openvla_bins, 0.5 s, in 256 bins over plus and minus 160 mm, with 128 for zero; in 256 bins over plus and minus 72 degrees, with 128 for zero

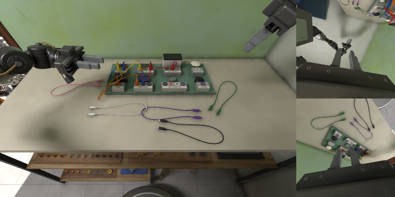R 304 -160 414, -26 43 86, -65 59 -49, 25. L -171 -122 474, 99 14 -11, 17 -75 63, 24. Base. Camera 536, 0 -64 -77

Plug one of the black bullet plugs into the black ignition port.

128 128 128 128 128 128 57 148 134 125 132 113 140 62 128 128 128
